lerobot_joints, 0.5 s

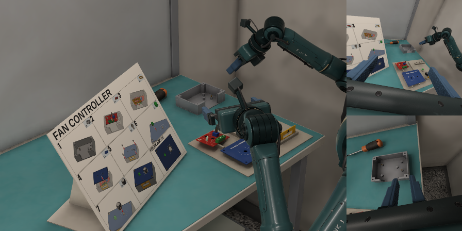R joints 39 42 -16 102 -144 90 32, 579 -354 978, 63 -7 -77, -19 -98 -7, 24. L joints 21 44 7 141 -99 68 4, 400 154 1130, 59 -76 -26, -77 -63 7, 110. Torso joints 374. Base. Camera -11 1272 1783, 39 -78 -49, -90 -44 -2
{"right_j1.pos": 38.8, "right_j2.pos": 42.0, "right_j3.pos": -16.4, "right_j4.pos": 102.4, "right_j5.pos": -143.8, "right_j6.pos": 89.6, "right_j7.pos": 31.6, "right_grip.pos": 21, "left_j1.pos": 20.5, "left_j2.pos": 43.6, "left_j3.pos": 7.1, "left_j4.pos": 140.7, "left_j5.pos": -99.4, "left_j6.pos": 67.9, "left_j7.pos": 4.2, "left_grip.pos": 100, "t1.pos": 374.0, "forward.pos": 0.0, "left.pos": 0.0, "turn_left.pos": 0.0}

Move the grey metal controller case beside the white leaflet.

{"right_j1.pos": 47.8, "right_j2.pos": 36.6, "right_j3.pos": -27.9, "right_j4.pos": 83.9, "right_j5.pos": -149.9, "right_j6.pos": 85.6, "right_j7.pos": 33.9, "right_grip.pos": 21, "left_j1.pos": 20.6, "left_j2.pos": 43.6, "left_j3.pos": 7.1, "left_j4.pos": 140.6, "left_j5.pos": -99.2, "left_j6.pos": 67.9, "left_j7.pos": 4.2, "left_grip.pos": 100, "t1.pos": 373.6, "forward.pos": -0.2, "left.pos": 0.1, "turn_left.pos": 0.0}
